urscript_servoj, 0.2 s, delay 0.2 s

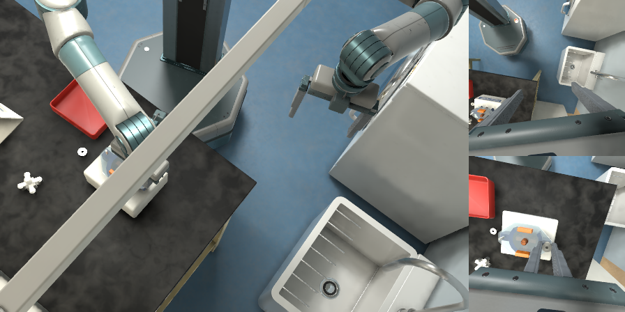R joints 86 -11 -94 45 -90 85 -107, 707 132 132, 0 0 -100, 30 95 0, 24. L joints 113 74 -95 107 -79 104 -146, 503 488 335, 1 0 -100, 0 100 0, 128. Torso joints 759. Camera 1070 331 1282, -40 0 -92, -30 94 13
servoj([1.5044, -0.1851, -1.6451, 0.7793, -1.5774, 1.4749, -1.8677]) # right
rq_move(208) # right
servoj([1.9681, 1.2897, -1.6609, 1.8689, -1.3833, 1.8094, -2.5446]) # left
rq_move(0) # left
set_torso([0.759])

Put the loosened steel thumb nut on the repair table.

servoj([1.5063, -0.1854, -1.6464, 0.7810, -1.5741, 1.4747, -2.8587]) # right
rq_move(228) # right
